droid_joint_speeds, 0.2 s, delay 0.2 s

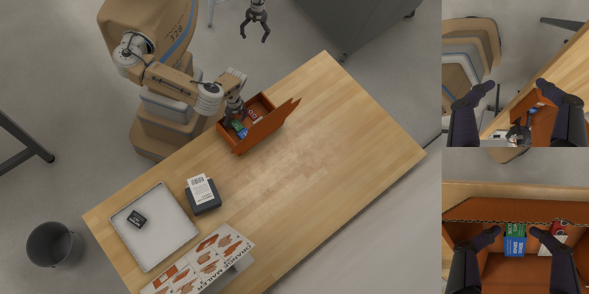R joints 88 10 -122 92 -62 -14 115, 401 -173 44, 18 -11 -98, 54 84 0, 48, tips 0 -33 146, 0 32 147. L joints 86 46 -91 121 -70 -7 -16, 349 194 157, 10 -29 -95, 100 2 10, 69, tips 0 43 146, 0 -43 146. Torso joints 566. Base. Camera 535 -866 1613, -10 33 -94, 94 34 3

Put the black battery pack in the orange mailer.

[0.36, 0.73, -0.18, 0.98, 0.04, -0.15, 0.00, 0.50, 0.000, -0.015, 0.000, 0.000, 0.010, 0.000, 0.01, -0.01, 0.00, 0.00, -0.01, 0.00, 0.01, 0.45, 0.000, 0.000, 0.000, 0.000, 0.000, 0.000, -0.002, 0.000, 0.000, 0.00]
